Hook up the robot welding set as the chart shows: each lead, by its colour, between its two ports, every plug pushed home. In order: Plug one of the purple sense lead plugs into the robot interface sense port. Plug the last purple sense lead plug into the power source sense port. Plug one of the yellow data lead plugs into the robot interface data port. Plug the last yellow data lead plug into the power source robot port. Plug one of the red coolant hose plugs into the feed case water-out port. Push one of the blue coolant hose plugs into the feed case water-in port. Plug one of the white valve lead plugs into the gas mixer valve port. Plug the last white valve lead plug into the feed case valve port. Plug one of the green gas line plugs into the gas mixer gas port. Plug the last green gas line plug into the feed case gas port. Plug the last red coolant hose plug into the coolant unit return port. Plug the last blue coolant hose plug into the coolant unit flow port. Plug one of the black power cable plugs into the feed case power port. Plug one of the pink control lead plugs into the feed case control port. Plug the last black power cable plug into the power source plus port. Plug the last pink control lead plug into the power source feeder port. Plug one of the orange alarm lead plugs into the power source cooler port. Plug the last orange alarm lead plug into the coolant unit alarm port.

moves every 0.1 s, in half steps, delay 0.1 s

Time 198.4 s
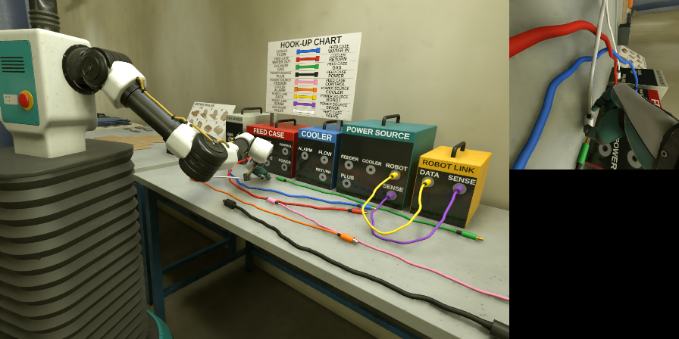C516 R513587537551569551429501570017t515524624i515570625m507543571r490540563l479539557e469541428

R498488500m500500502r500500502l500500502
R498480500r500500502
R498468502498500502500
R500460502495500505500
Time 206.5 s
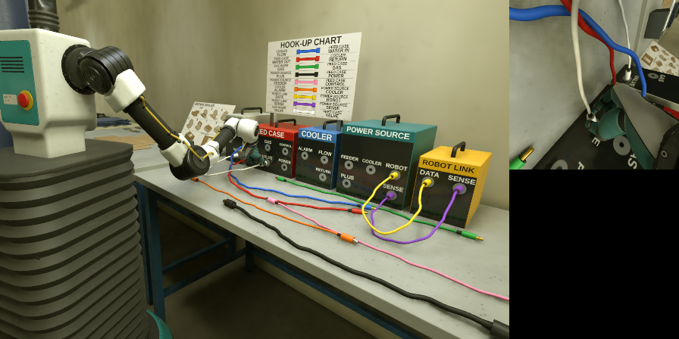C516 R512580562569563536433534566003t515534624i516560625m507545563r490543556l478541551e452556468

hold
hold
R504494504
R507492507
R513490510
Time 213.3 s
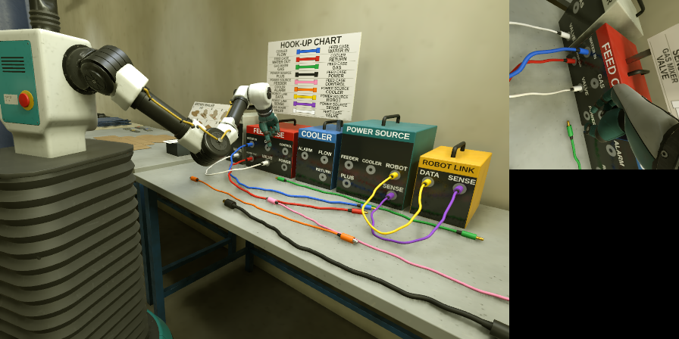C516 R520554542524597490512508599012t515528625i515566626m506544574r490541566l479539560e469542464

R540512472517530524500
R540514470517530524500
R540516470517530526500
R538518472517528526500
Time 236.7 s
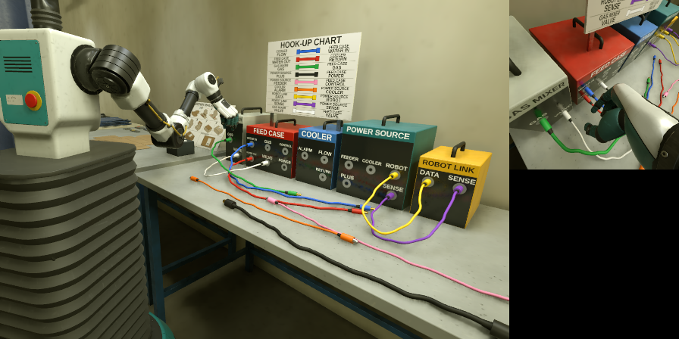C516 R478543579495591541593520468012t515528624i515566625m507544574r490540566l478539560e427542509

B486473428
B487475434
B489479443
B492484455
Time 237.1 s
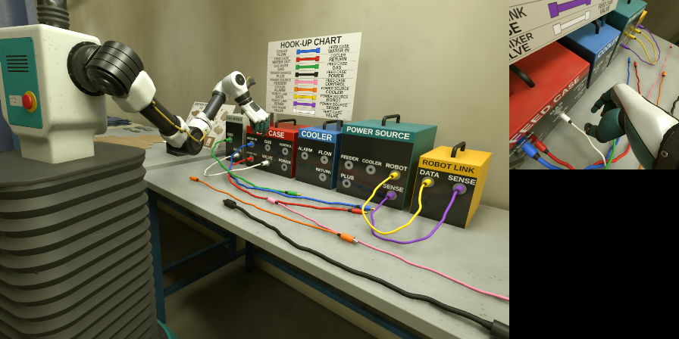C516 R511543544503591542584520450012t515528624i515566625m507544574r490540566l478539560e446542487

B495490471
hold
hold
hold
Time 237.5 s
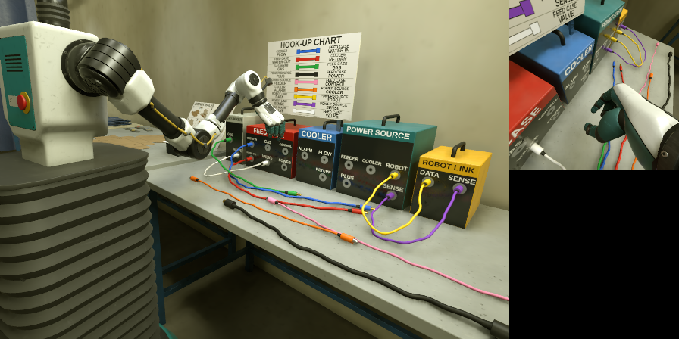C516 R522543527507591542579520443012t515528624i515566625m507544574r490540566l478539560e452542476

hold
hold
hold
hold
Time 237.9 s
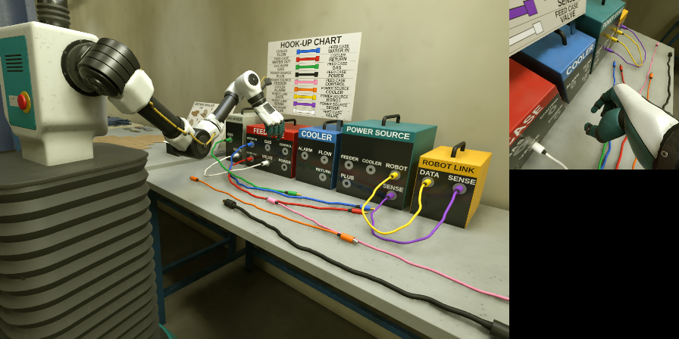C516 R522543528507591541580520443012t515528624i515566625m507544574r490540566l478539560e452542477

hold
R496496500
R500496496498496498500
R503498490494490497500
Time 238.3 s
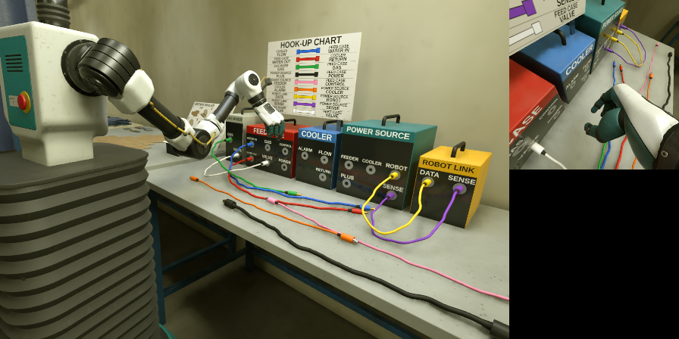C516 R522543528507591541580520443012t515528624i515566625m507544574r490540566l478539560e452542477

R508500483491480495500
R511502475487472492500
R513504471485468490500
R515504472483466490500
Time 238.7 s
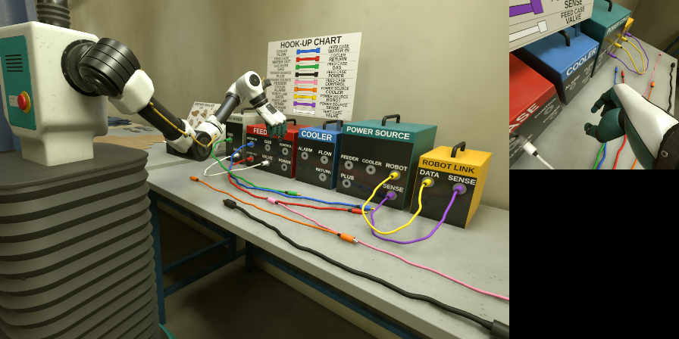C516 R524544525505593537586515451012t515528624i515566625m507544574r490540566l478539560e453544474

R513504471483464490500
R513506471481464490500
R513506471481464490500
R515508472481464490500
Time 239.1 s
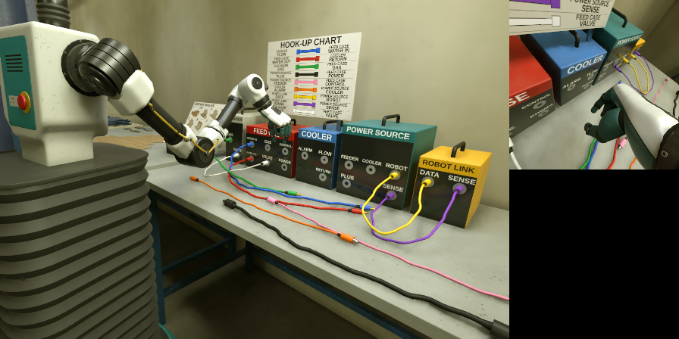C516 R527546519504596527596504472012t515528624i515566625m507544574r490540566l478539560e456547468

R513508471483466492500
R513510471483466492500
R513510473483466490500
R513512473483464490500
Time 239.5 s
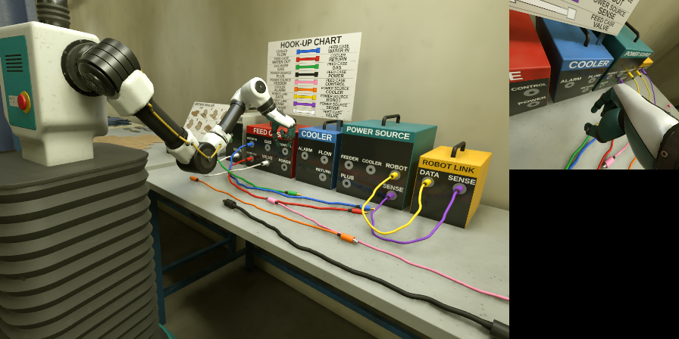C516 R530548513504599516600497495012t515528624i515566625m507544574r490540566l478539560e459550462

R511512473483464490500
R511512473483464490500
R511516473483464490500
R511516475483464492500
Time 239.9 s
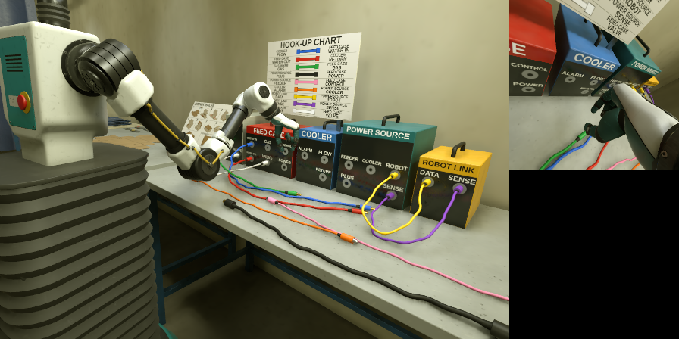C516 R533551508508599506598491520012t515528624i515566625m507544574r490540566l478539560e461554454

R509518475483466492500
R509518477483466490500
R509522479483464490500
R509522479483464490500
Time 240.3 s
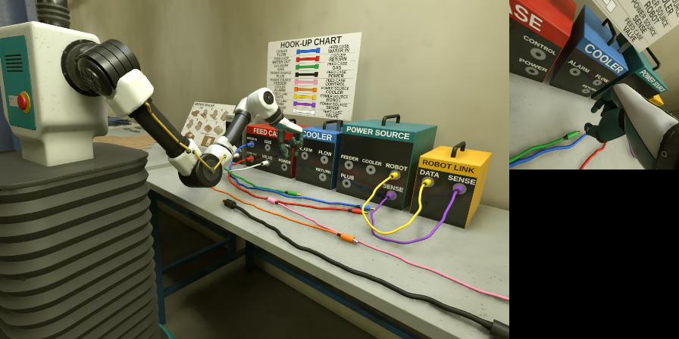C516 R536555503514599497590489543012t515528624i515566625m507544574r490540566l478539560e464556446

R509524479483464490500
R506526481483466490500
R504526482483464492500
R504528484483464492500
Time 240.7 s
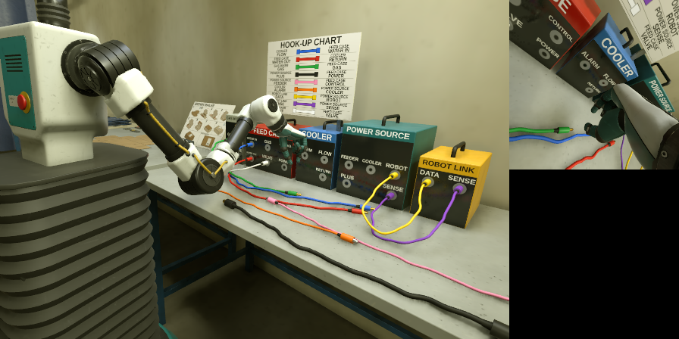C516 R538561499522597489576490564012t515528624i515566625m507544574r490540566l478539560e466558437

R503528488483464490500
R501532490483466490500
R501534492483466490500
R499536492485468492500
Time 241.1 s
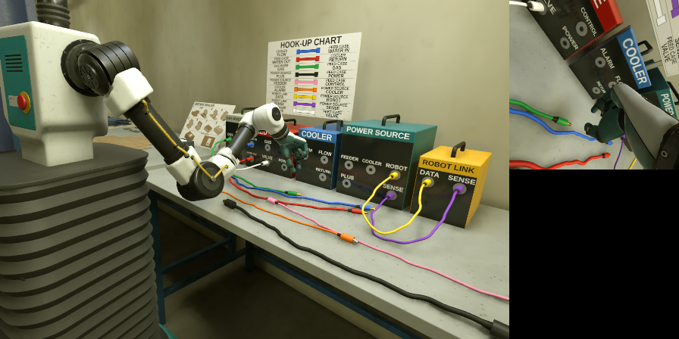C516 R540567496531594484558494581012t515528624i515566625m507544574r490540566l478539560e466559430

R499530494489474495500
R498520496493484495500
R498510500496492498500
hold
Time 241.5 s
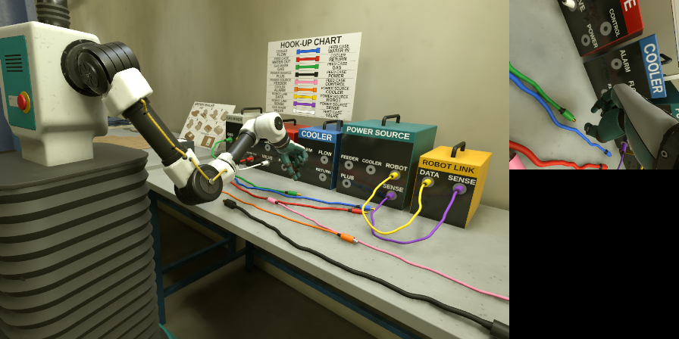C516 R541573495538591482542500591012t515528624i515566625m507544574r490540566l478539560e466559426

hold
hold
R494500501499500494500
R490508503495500487500
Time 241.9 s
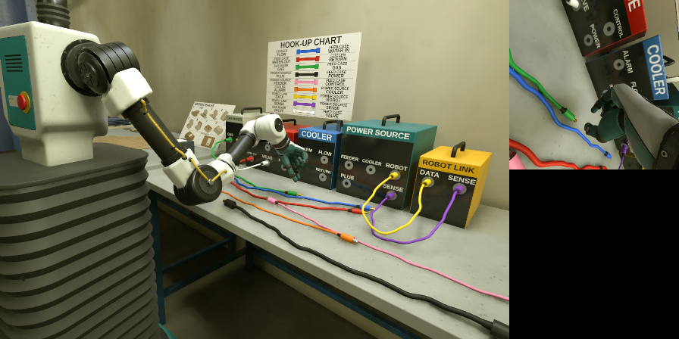C516 R541574495539591482541500591012t515528624i515566625m507544574r490540566l478539560e466560426

R483520506491500477500
R479526510486500468500
R477530511484498464500
R477530511484498464500
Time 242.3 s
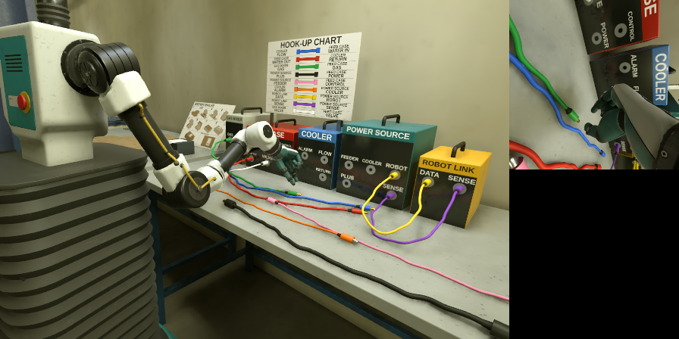C516 R538578496553582477541500591012t515528624i515566625m507544574r490540566l478539560e457564429

R479534510486500468500
R483534508489500475500
R489534505494500485500
R494532501
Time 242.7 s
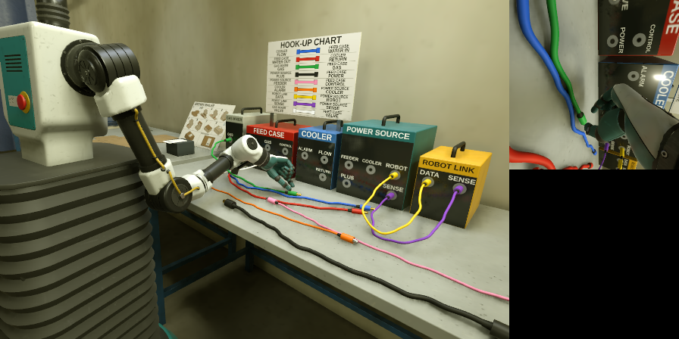C516 R536584498567568470541500591012t515528624i515566625m507544574r490540566l478539560e445569433

R496526500
R498516500
hold
R498502500t501501500
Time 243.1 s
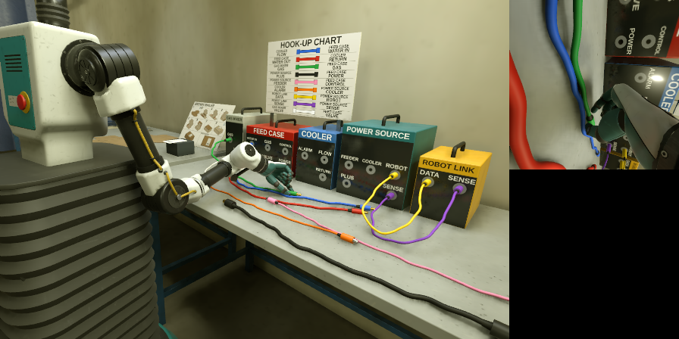C516 R535589498568567470541500591012t513527624i515566625m507544574r490540566l478539560e443569432

Rt502501500
Rt502506500i500495500
hold
Rt502506500i501495500
Rt501505500i501494500
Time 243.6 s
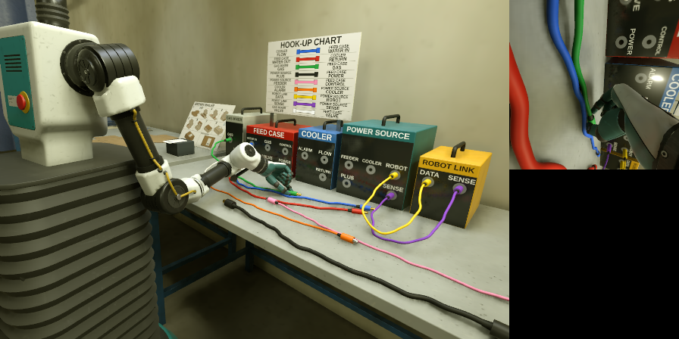C516 R535589498568567470541499591007t514531624i515563626m507544574r490540566l478539560e442569432

Rt501504500i501494500
Rt501501499i501497499
Rt502514495i503485494m500500499r500500499l500500499
Rt503526489i505472487m500500497r500500497l501500497
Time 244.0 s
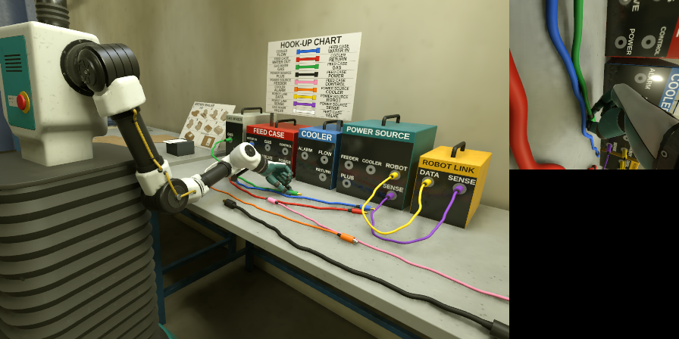C516 R535589498568567470540499591004t515533625i515561627m507544574r490540566l478539560e442569432

Rt504535483i507465481
Rm500500497r500500497l501501497
Rt505533484m500500497r500500497l501501497
Rm500500497
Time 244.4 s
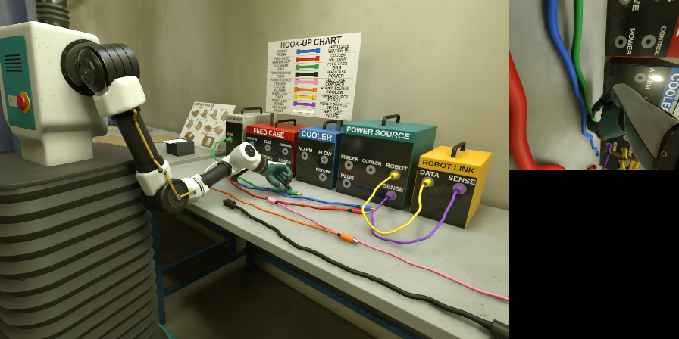C516 R535589498568567470540499591001t514536624i516560625m507544571r490540563l479539557e443569432

Rm500500497r500500497l500500498
hold
Rm500500497r500501497l500500498
R498498498498500500500
R500490500496498498500m500500497r500501498l500501498
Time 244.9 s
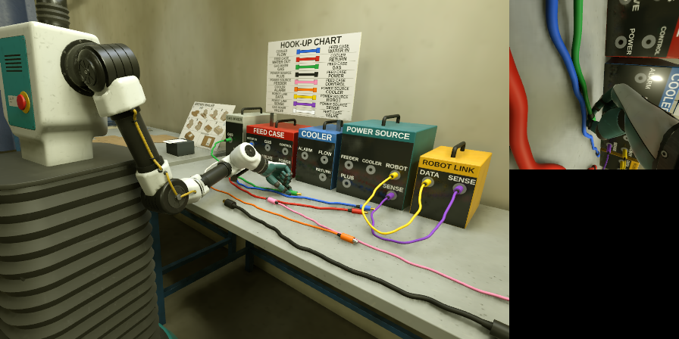C516 R535589498568567470540499591001t514536624i516560625m507544566r490541558l479540553e442569432

R500476504495496491500
R503450510492490485500t505530486i506468484m500501498r500501499
R502430518488484480500t503522491i504476490m500501498r500501498l500501499
R501412524484476478500t502514495i502483494
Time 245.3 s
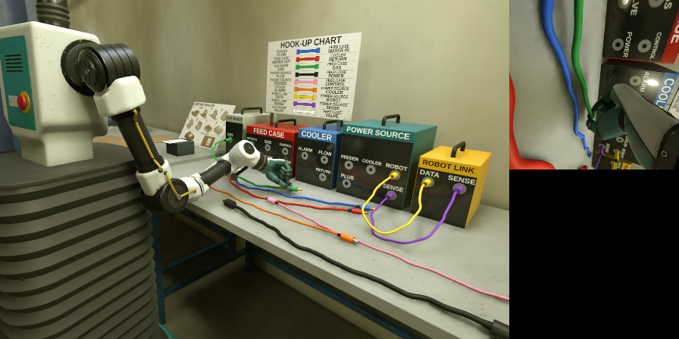C516 R536584499574561471536501593002t515536624i516560625m507545563r490542557l478541551e442569433

R496406530484472478500i502483494r499501499l500501499
R488398537484468482500
R479396544486466486500t503515495
R468402553487462490500
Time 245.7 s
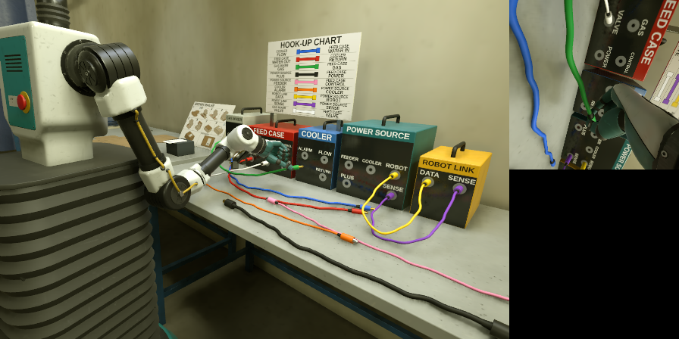C516 R536565506586548480518507598003t515535624i516560626m507545562r490542555l478542550e443568437

R459408558489462495500t503519493i503480492r500501500
R448418564488460501500t503523491i504477490
R442430568487462505500t503526489i505474488
R435448571487462509500t503529487i506471486
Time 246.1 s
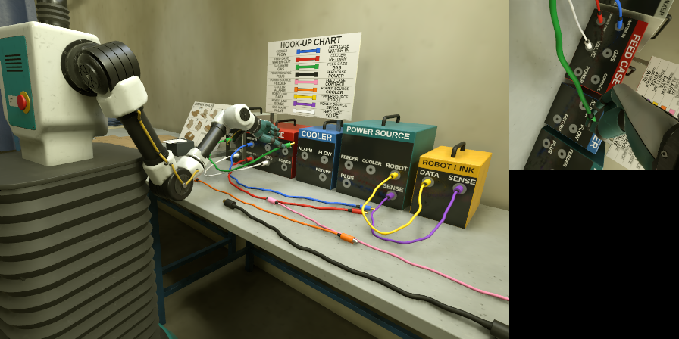C516 R528549518589545499493515599002t516535624i516560625m507545562r490543556l478542550e443565448

R433462573487462511500t504532484i507468483
R433478573484462512500t504534483i507466482
R435492573484464512500
R441510572482464514500t504533484
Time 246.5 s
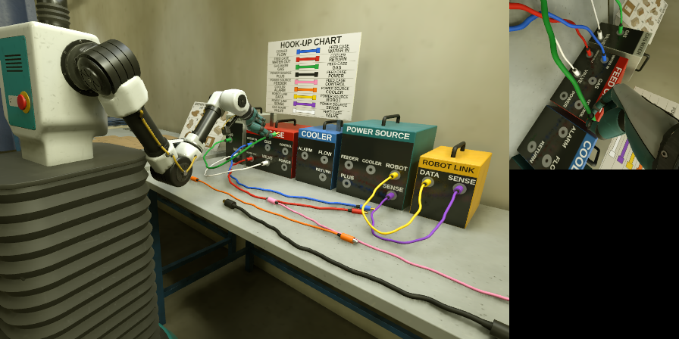C516 R515543533584551517468523592002t515536624i516560625m507545562r490543556l478542550e439559462

R447526572482466514500
R462540570480466514500t504530486i506469484
R474552567480468512500t504529487i506470485
R491558559483470510500t504530486i506469484
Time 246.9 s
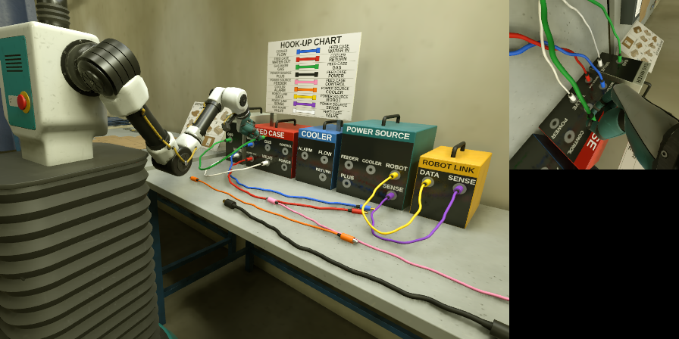C516 R506550547574561528446530579002t515535624i516560625m507545562r490543556l478542550e438553471

R500560550485476508500t504533484i507466482
R506546533491484505500
R504530519496490504500
R501512506
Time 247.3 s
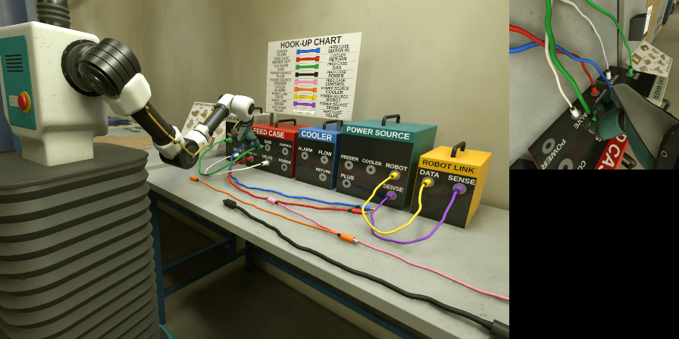C516 R506561557567567532434534567002t515536624i516559625m507545562r490543556l478542550e443549474

R500502502t503526489i505472487
Rt502519493i504480492r500501499
R498496500t501515495i502484494
Ri501483494
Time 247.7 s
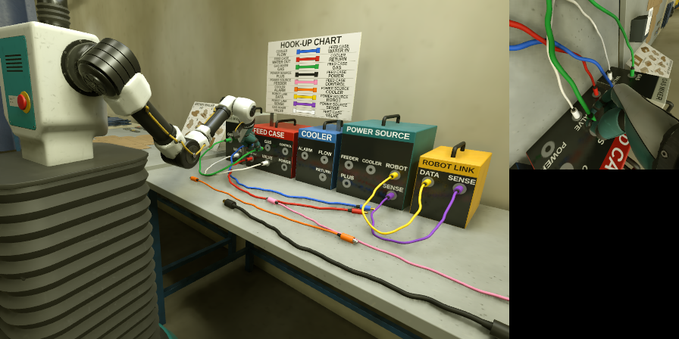C516 R507562557566567533433534566002t515535624i518560626m507545562r490544555l478542550e444549474

Rt502515495
R498496500500502500500
R503496506500504500500r500499501
R509496513500508500500
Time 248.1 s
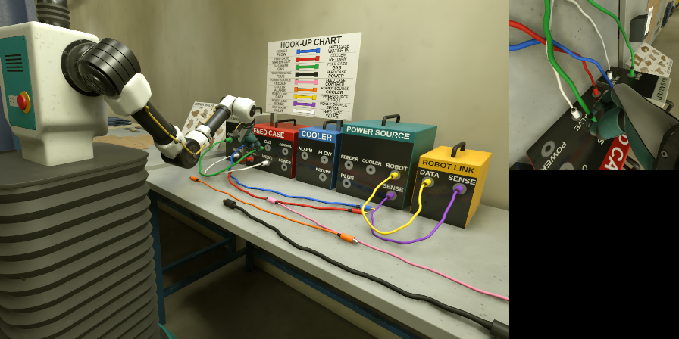C516 R507562557566567532433534567003t515534624i516560626m507545562r490544555l478542550e444548474

R514496520500512500500
R516496520500514500500
R516494518500510498500
R510496515
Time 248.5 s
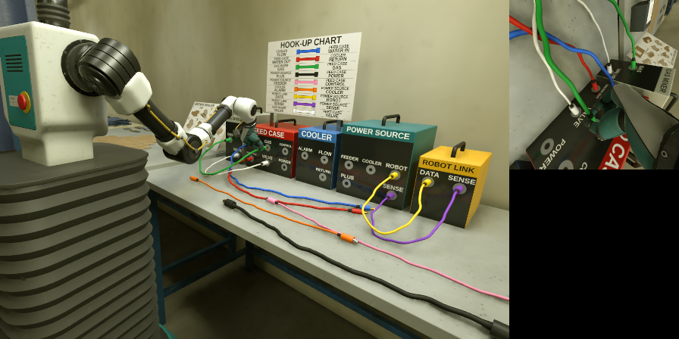C516 R510562561568568527439534571003t515534624i516560626m507545562r490543556l478542550e445545477

R509494511t501517494i503483493
R509494509t500521492i504479491
R509494505t500525490i505476489
Rt499528488i505473487
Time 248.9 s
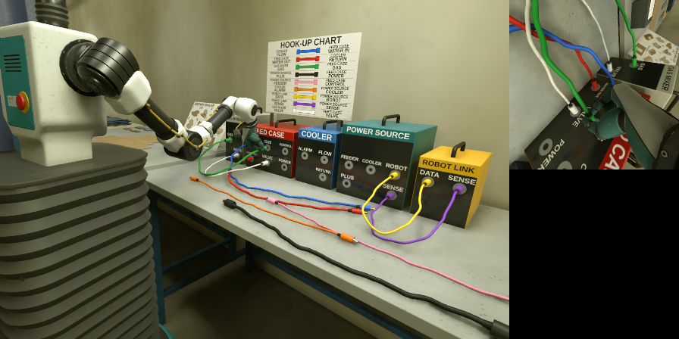C516 R511563562569568526439534572003t518534624i517559625m507545562r490543556l478542550e446544478

Rt499531486i506470485
Rt500534483i507467482
hold
R506492501t499533483
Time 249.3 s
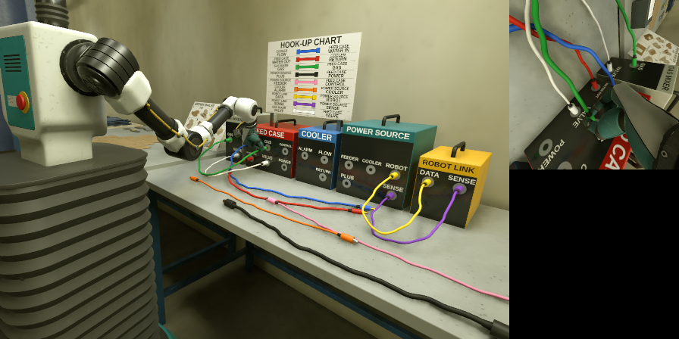C516 R511563562569568526439534572002t519535624i516559625m507545562r490543556l478542550e446543478

R502492498t499533484
R497492492
R489492487
R486494484
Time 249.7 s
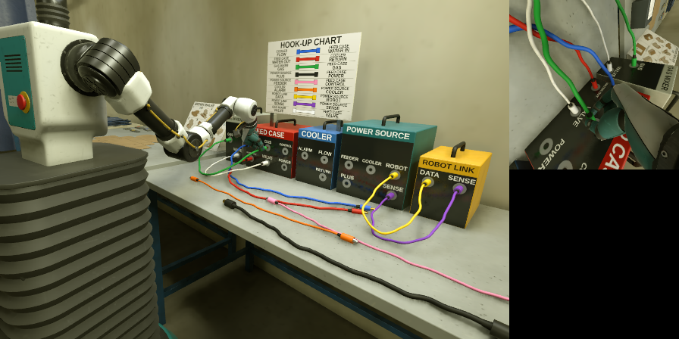C516 R511562561569567526439534572002t516535624i516559625m507545562r490543556l478542550e445544478

R483494488t501532485i507468483
R489494493t500524490i505475489r500501499
Rt499517494i503482493
Rt500515495i503484494
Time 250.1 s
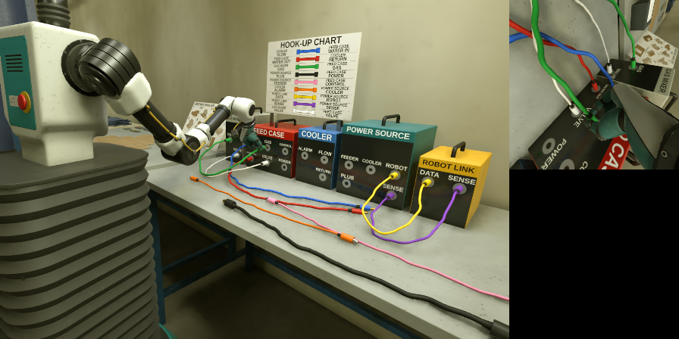C516 R509562559569567527439534572002t514535624i516559625m507545562r490543555l478542550e443546476

hold
Rt502516495
hold
hold
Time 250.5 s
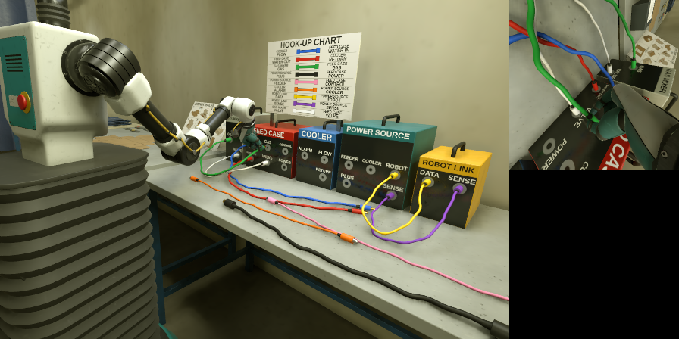C516 R509562559569567527439534572003t513534624i516559625m507545562r490544555l478542550e443547476

hold
R496496498
hold
Rt503517494
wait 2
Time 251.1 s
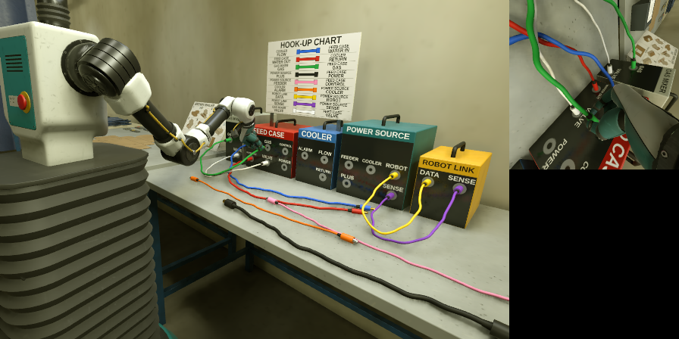C516 R509562559569567527439534572003t513534624i516559625m507545562r490544555l478542550e443547476

R500496504496504504500
R503498508493510505500
R507498513491514507500
R508498515491514507500
